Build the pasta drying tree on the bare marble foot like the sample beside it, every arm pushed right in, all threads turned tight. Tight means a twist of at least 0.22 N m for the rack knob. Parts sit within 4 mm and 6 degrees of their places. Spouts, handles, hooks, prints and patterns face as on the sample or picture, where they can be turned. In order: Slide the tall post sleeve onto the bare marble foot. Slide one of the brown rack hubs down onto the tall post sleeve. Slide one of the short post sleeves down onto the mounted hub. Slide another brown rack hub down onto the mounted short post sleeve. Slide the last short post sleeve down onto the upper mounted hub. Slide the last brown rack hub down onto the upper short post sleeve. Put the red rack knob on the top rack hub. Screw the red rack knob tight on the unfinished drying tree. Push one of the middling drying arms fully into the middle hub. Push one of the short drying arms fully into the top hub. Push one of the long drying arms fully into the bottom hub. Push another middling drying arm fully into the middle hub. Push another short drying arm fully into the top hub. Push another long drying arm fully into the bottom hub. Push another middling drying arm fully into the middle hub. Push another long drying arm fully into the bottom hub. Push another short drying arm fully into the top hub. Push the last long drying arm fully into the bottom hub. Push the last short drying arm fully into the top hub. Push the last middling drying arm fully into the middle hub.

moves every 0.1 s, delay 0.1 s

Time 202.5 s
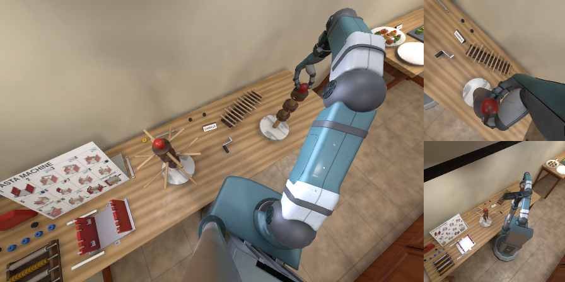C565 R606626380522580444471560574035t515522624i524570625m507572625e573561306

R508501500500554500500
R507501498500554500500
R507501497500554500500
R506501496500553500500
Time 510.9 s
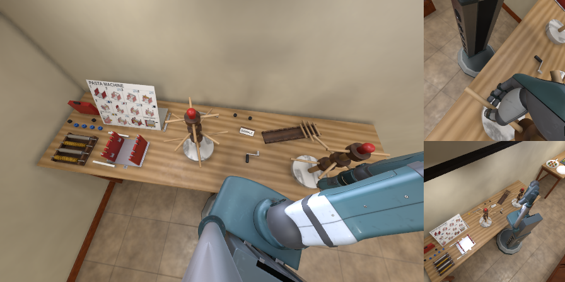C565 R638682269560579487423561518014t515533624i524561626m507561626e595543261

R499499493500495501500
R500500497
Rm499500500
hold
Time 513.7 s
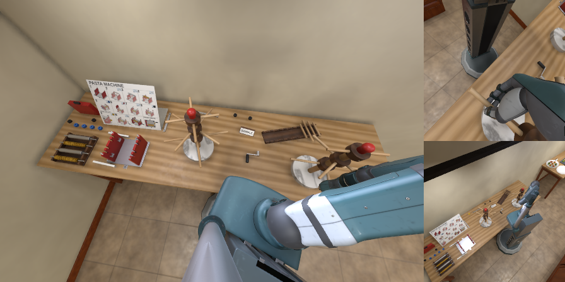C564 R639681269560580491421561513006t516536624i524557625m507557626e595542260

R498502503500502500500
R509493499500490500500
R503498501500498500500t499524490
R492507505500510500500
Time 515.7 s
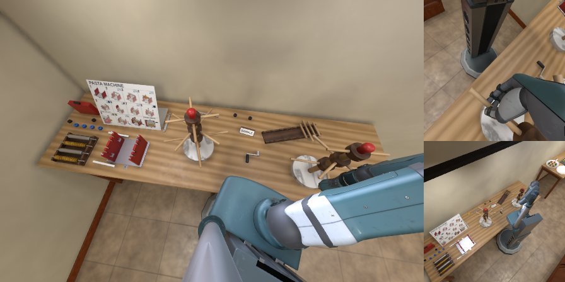C564 R639681270559580490421560513006t516536624i524557625m507557626e595543261

R499502503500502500500
R507495500500492499500
R503498501500498499500
R494505504500508500500
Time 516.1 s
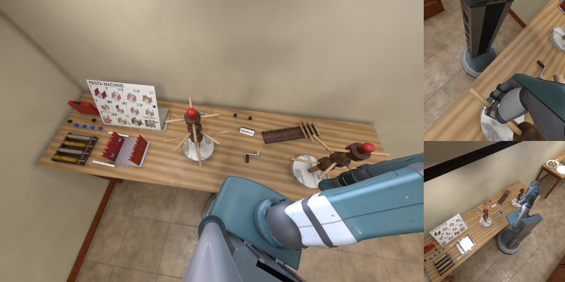C564 R639681270560580490422561513006t515536624i524557625m507557626e595543261

R499501503500502500500
R507495500500492500500
R502499501500498500500
R494505504500508500500
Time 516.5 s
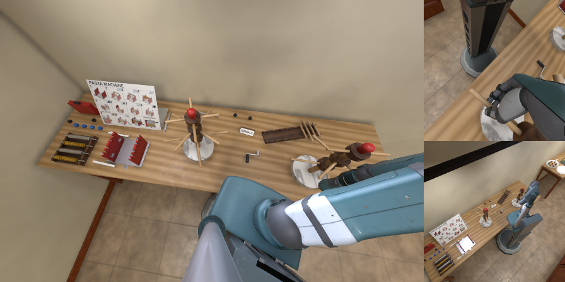C564 R638682270559580489422560514006t515536624i524556625m507557626e595543261

R499501503500502500500
R507495500500492500500
R502499501500498500500
R494505504500507500500
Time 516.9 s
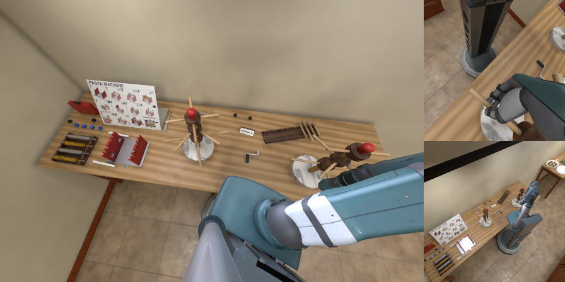C564 R639681270560580490421560513006t515536624i524556625m507557626e595543261

R499501503500501500500
R507495500500492500500
R503499501500498500500
R495505504500507500500
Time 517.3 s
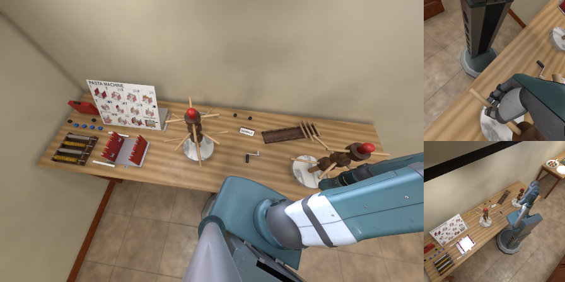C564 R639681270559580490421560513006t515536624i524556625m507557626e595543261

R496503504500505500500
R501499501500498500500
R503498501
hold
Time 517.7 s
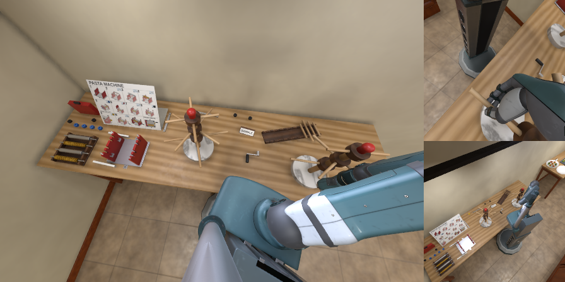C565 R638682270559580488422560516006t515536624i524557625m507557626e596543262

hold
hold
R503498501500497499500
R504498502500496499500
R500502504500502500500
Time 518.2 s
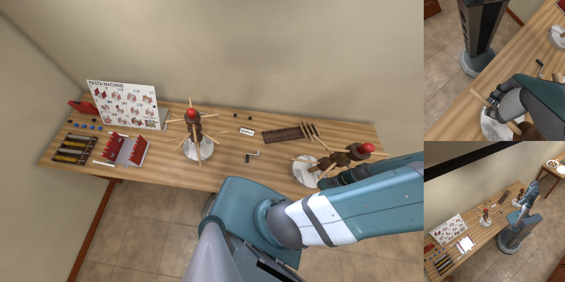C565 R638682270559580489422560514006t515536624i524556625m507557626e595543261

R496505505500507500500
R501500504500500500500
R507495502500493500500
R503498503500499500500
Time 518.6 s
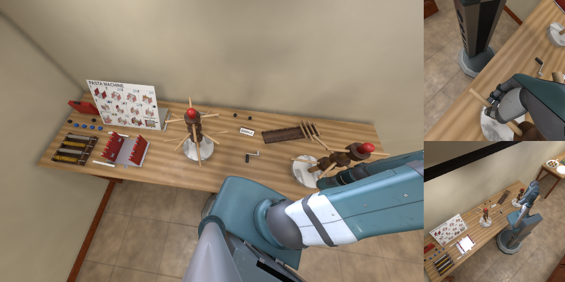C565 R637682271559580488422560516006t516536624i524557625m507557626e595543262

R496504505500506500500
R499501504500501499500
R506496502500493499500
R503499503500498500500
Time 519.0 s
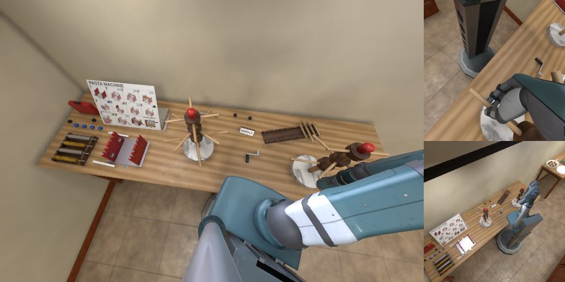C565 R637682271559580488422560516006t516536624i524557625m507557626e595543262

R497504505500506500500
R500501504500501500500
R506496502500494500500t498523491
R503498503500499499500
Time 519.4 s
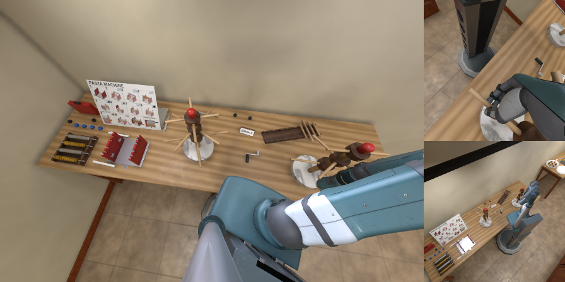C565 R638682271559580488422560516006t516536624i524557625m507557626e595543262

R496504505500506499500
R499501504500501500500
R506496502500494500500
R503499502500499500500
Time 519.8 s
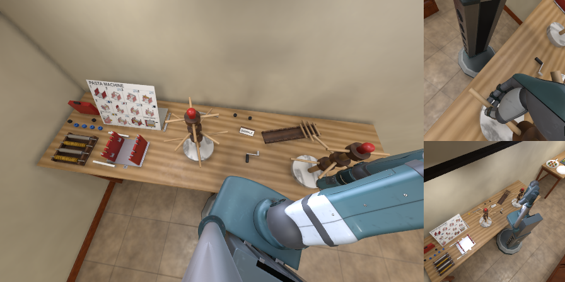C565 R637682271559580488422560516006t515535624i524557625m507556626e595543262

R497504505500506500500
R500501504500501500500
R506496501500493499500
R502498502500498499500
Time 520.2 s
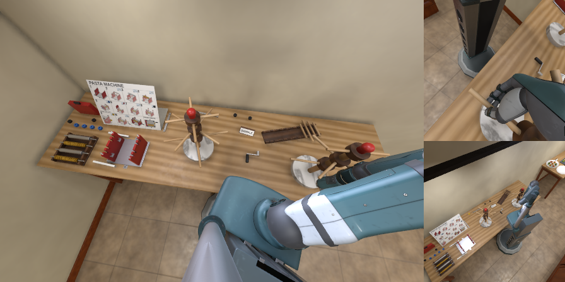C565 R638682272559580488422560516006t515535624i524556625m507556626e596543262

R496503505500506500500
R500501504500501500500
R506496502500494500500
R503499502500499500500
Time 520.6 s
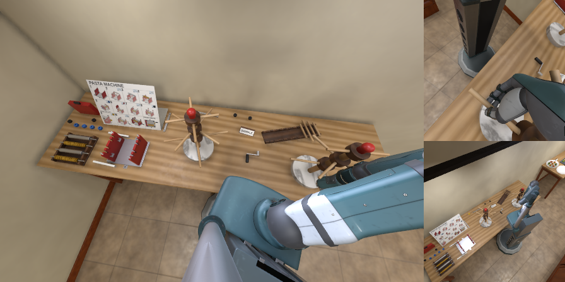C565 R638682272559580488422560516006t515535624i524556625m507556626e596543262

R497504504500506500500
R499501504500501500500
R505496502500494499500
R502499502500499499500
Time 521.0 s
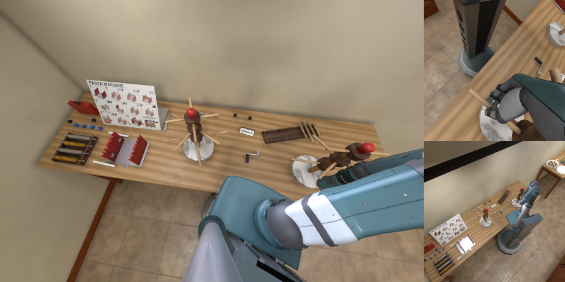C565 R638682272559580488422560516006t515535624i524556625m507556626e595543262

R497503504500505500500
R500501504500501500500
R505496502500494500500
R502499503500499500500
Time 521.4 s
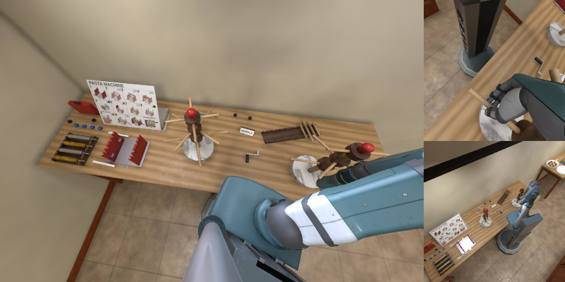C565 R638682272559580488422560516006t514535624i524556625m507556626e595543262

R497503504500505500500
R500501503500501500500
R505497502500494500500
R502499503500498499500
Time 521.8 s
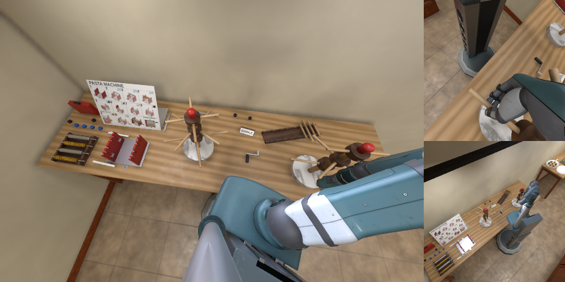C565 R638682272559580488422560516006t514535624i524556625m507556626e595543263

R497503504500505499500
R498502504500503500500
R502499503500499500500
R503498502500498500500
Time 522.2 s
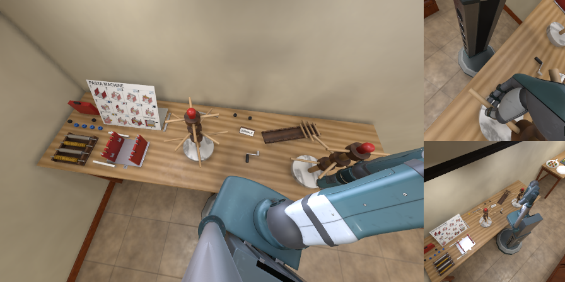C565 R638683273559580488422560517006t515535624i524556625m507556626e596543263

hold
hold
R503499502500498499500
R503498502500497499500
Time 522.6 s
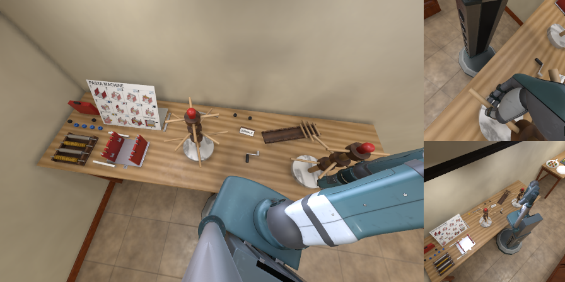C564 R638682273559580488422560515006t514535624i524556625m507556626e595543263

R499501503500501500500
R496504504500505500500
R501500503500500500500
R506496501500494500500
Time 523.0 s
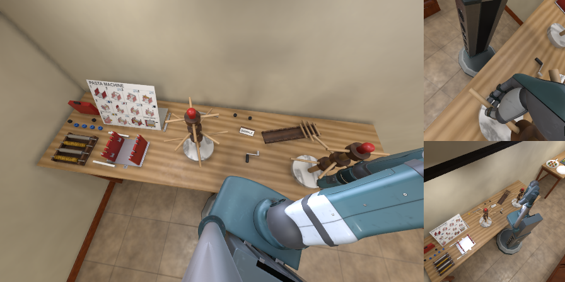C564 R638683273559580488422560517006t514535624i524556625m507556626e596544263

R503499502500498500500
R497503504500505500500
R498502504
R501499503500499499500
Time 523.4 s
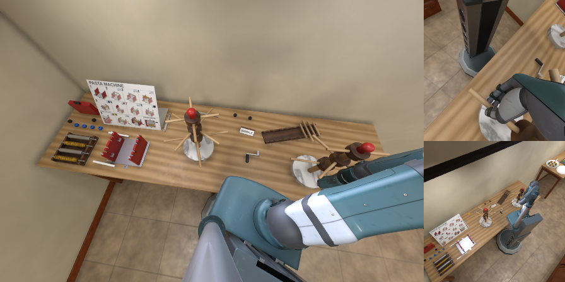C564 R638682273559580488422560516006t514535624i524556625m507556626e596544263

R503499502500497499500
R502499503
hold
hold
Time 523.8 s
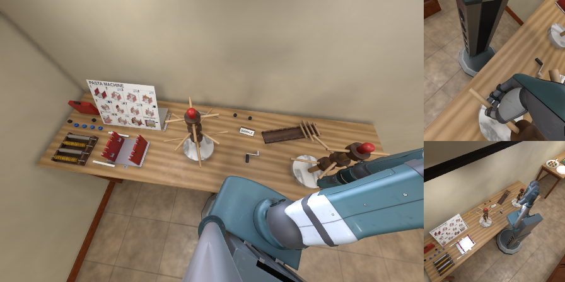C564 R638682273559580489422560515006t515535624i524556625m507556626e595543263

R503498502500498500500t500524491i498489496
R503497502500497500500
R499500503500502500500
R496503504500506500500
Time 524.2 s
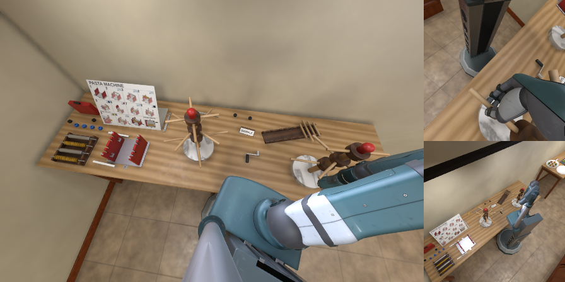C564 R638682273559580489422560515006t515535624i524556625m507557626e595543263

R500500503500500500500
R505496501500493500500
R502498502500498499500
R497503504500505499500
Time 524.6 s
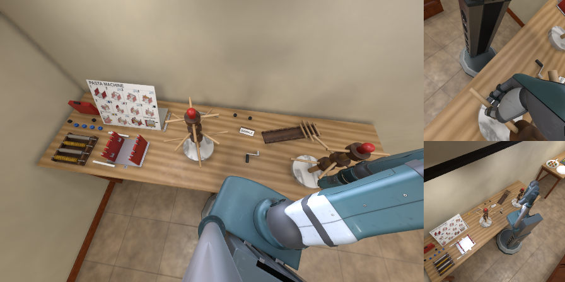C564 R638681273559580490421560514006t515536624i524557625m507557626e595543263

R498502504500503500500
R502499502500499500500
R503498502500498500500
hold
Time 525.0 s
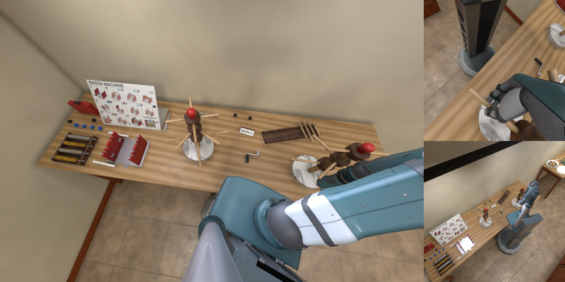C564 R638682273559580488422560516006t515536624i524557625m507557626e595543263

hold
R503499502500498499500
R504499501500497499500
R500501503500501500500
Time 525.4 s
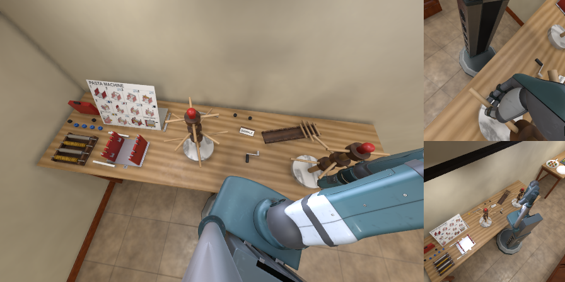C565 R638682273560580490421560514006t515536624i524557625m507557626e595543262

R497503504500505500500
R501500503500500500500
R505497501500494500500
R503499502500499500500
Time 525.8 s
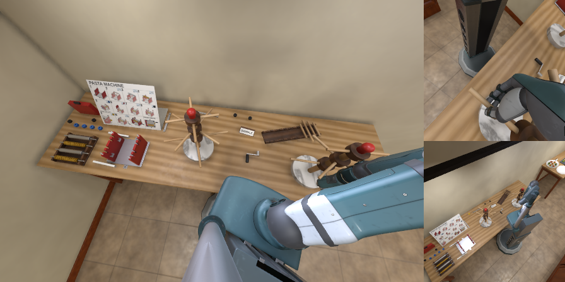C565 R638682273559580489421560514006t515536625i524557625m507557626e595543263

R497503504500505500500
R498502504500503499500
R502499502500499499500
R503498502500498500500
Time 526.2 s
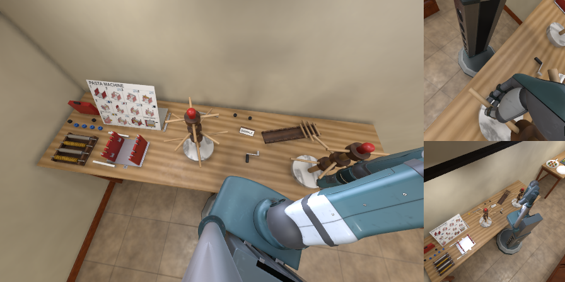C565 R638682273559580488422560516006t515536625i524557625m507557626e595543263

hold
hold
R503499502500498499500
R503498502500497499500
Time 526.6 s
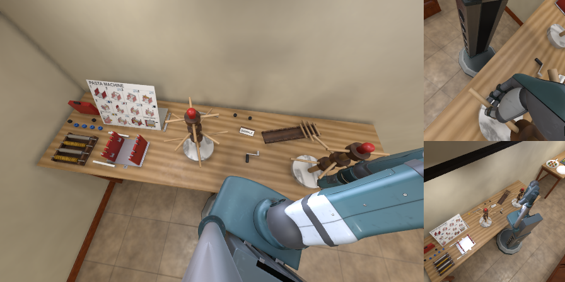C565 R638682273559580489421560514006t515536625i524557625m507557626e595543263

R500500503500501500500
R497503504500505500500
R500500503500500500500
R505496501500494500500
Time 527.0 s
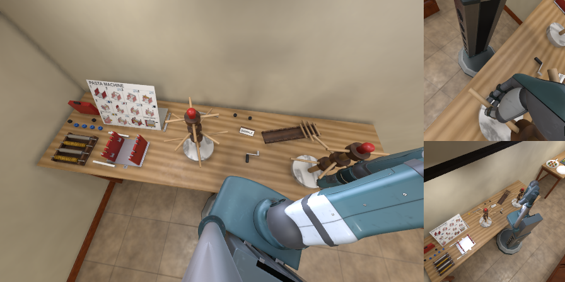C565 R638682273559580488422560516006t515536625i524557625m507557626e595543263

R503499502500499499500
R497503504500505499500
R498502504500503500500
R502499503500499500500
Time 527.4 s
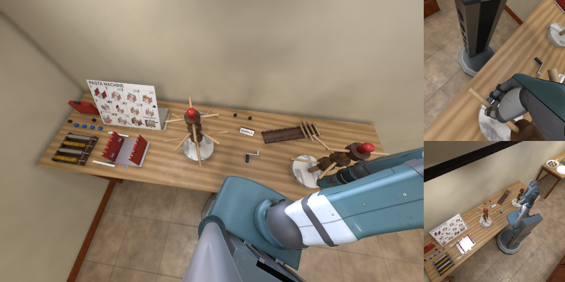C564 R638682273559580488422560517006t515536625i524557625m507557626e595543263

R503499502500498500500
hold
hold
R503499501500498499500
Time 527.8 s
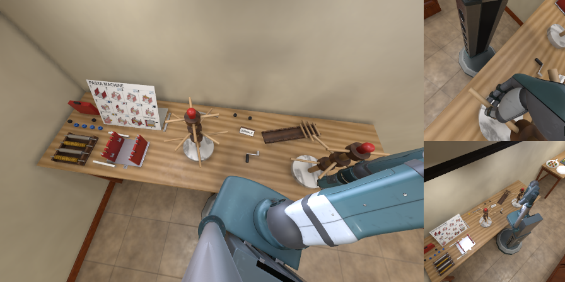C564 R638682273559580489421560515006t515536625i524557625m507557626e595543263

R504500500500496499500t500518493i498491496m499490495
R503500501500497500500t500506498i499497499m500497498
Rt500499500i500501500m500501500
Rt500497500i500503500m500503500
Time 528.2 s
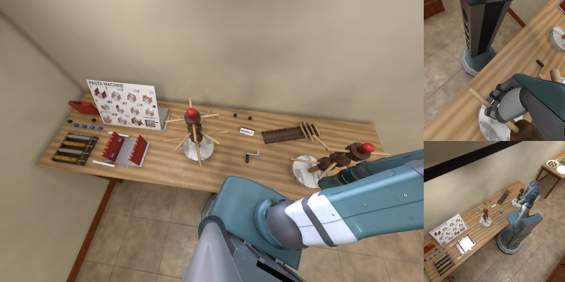C565 R639682272560580491421560512008t515535625i524557625m507557626e596543262

R500500501t500495500i500505500m500505500
R500500500i499505500m499505500
Rt500498500i499503500m499503500
hold
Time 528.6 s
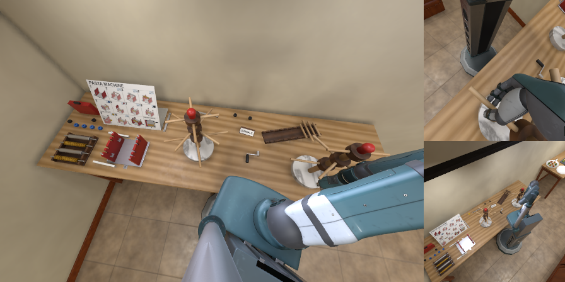C565 R639682273560580491421560512017t515530625i524563626m507563626e595543262

R499500499t500501500m500499499
R497497495
R495494491
R497491490
R501486491
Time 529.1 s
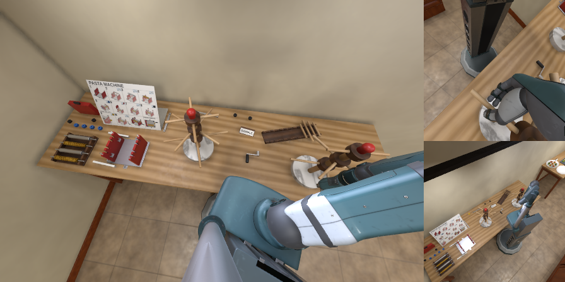C565 R638681270560580491421560512017t515531625i524563626m507562625e594542261

R510473493500500501500
R519460496
R525453502500501501500i500499500
R529452507499501502500
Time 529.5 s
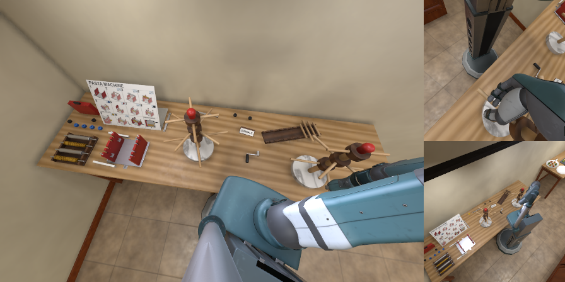C565 R642669267559580491421560512017t515531625i524563626m507562625e587537256

R532452512
R533454515500501501500
R533456519
R534457523500501500500
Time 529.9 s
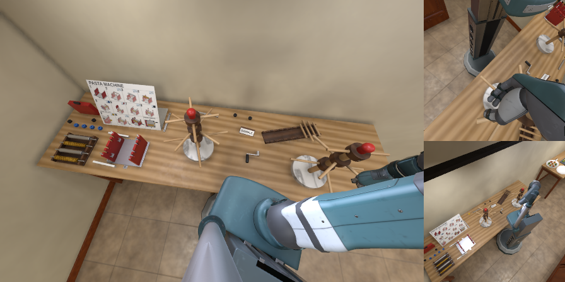C565 R655648272557581489420558513016t515531625i523562625m507562625e583534254

R534460528
R534465532
R532471539500500500500
R529479545
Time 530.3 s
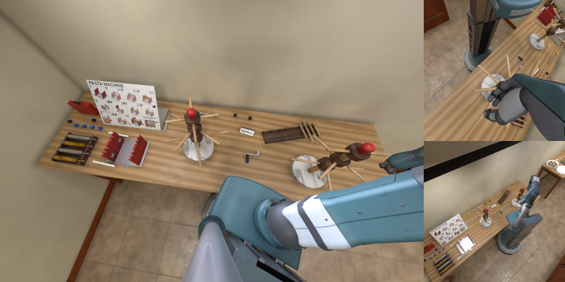C565 R670630283557581489420558513016t515531625i523562625m507562625e588537258

R521494551500499499500
R513510554500498499500
R502524551500496499500
R493534546501495499500
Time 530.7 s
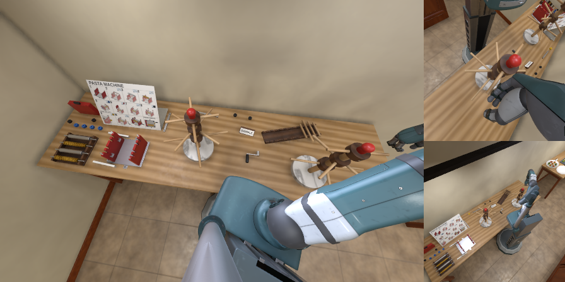C565 R679626304557582489419558512016t515531625i523562625m507562625e597547269

R487540541501494499500
R483544537501494499500
R481545534500494499500
R480546532500493500500
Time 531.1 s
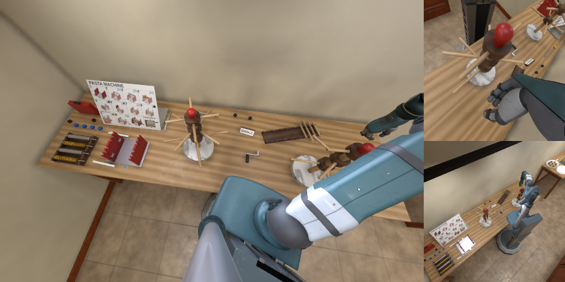C565 R675643323558581494419559506016t515531625i523562625m507562625e600554279

R480546531500493500500
R480545531501494499500
R480545531501494499500
R480545530500494500500
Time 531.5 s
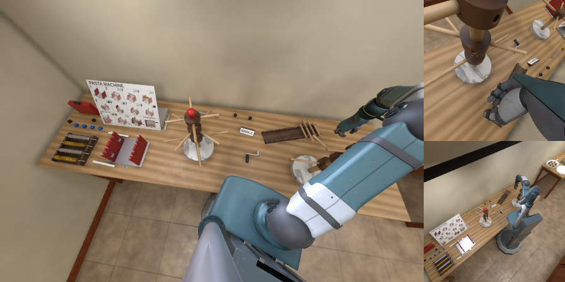C565 R666663337559581500419559498016t515531625i523562625m507562625e600563289

R481545531500494500500
R482545532501495499500
R483545532501496499500
R485544532501496499500
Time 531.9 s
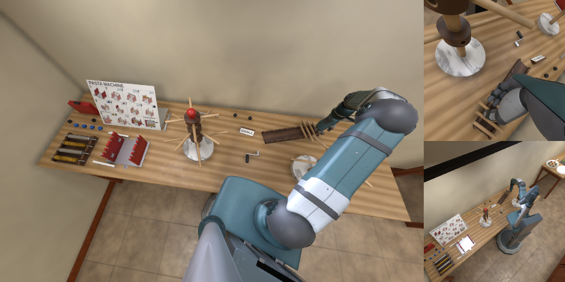C565 R658683351559581505420559492016t515531625i523562625m507562625e600576299

R488541529501497499500
R491535523501498499500
R495524514
R498514506
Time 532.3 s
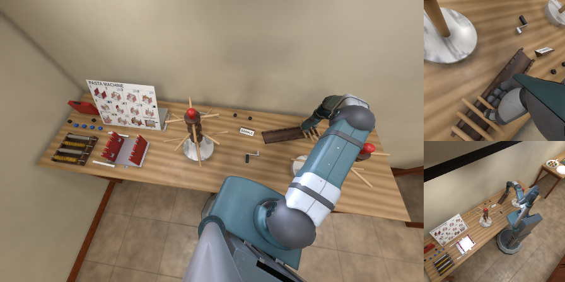C565 R653701364559580508421560489016t515531625i523562625m507562625e599593308

R499506502
R500502500
R500500500500499500500
hold
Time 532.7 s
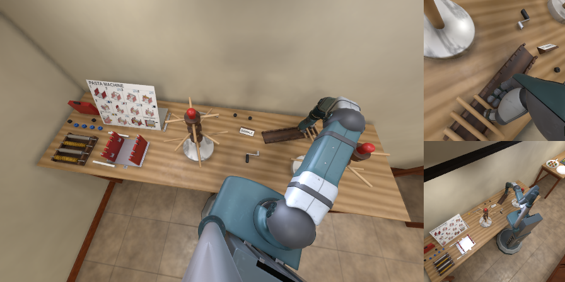C565 R652705366560580508421560489016t515531625i523562625m507562625e599597309

hold
R500505500
R500511500
R501515500
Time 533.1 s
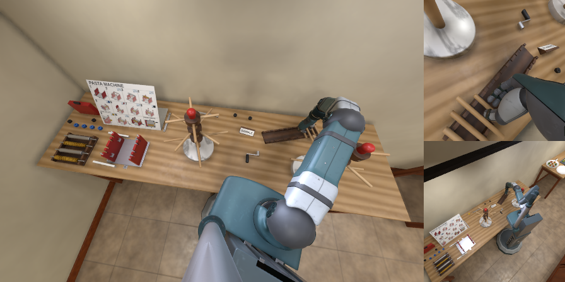C565 R652706366559580509421560488016t515531625i523562625m507562625e599597309

R501517500
R503517500
R504516500
R504511501
